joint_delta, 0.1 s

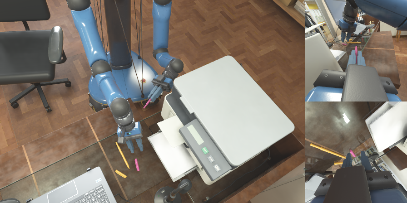R joints -9 61 60 7 -89 -159, 806 -63 60, 50 20 -84, 10 95 29, 30. L joints -1 10 123 53 -65 -59, 585 54 84, 68 -73 -9, -70 -60 -39, 7. Torso joints 382. Camera 1143 -147 1077, -47 17 -87, 23 97 7

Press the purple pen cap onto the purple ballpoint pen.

R482563351400605411500 L500500500501500500493
